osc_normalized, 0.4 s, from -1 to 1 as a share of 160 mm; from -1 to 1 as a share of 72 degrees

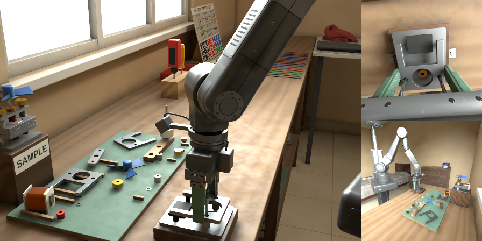R 360 289 63, 0 0 -100, 35 -94 0, 81. Base. Camera -18 809 466, 61 -72 -35, -76 -65 0

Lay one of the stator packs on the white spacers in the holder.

[-0.003, 0.003, -0.003, -0.004, 0.000, 0.000, -0.75, 0.000, 0.000, 0.000]
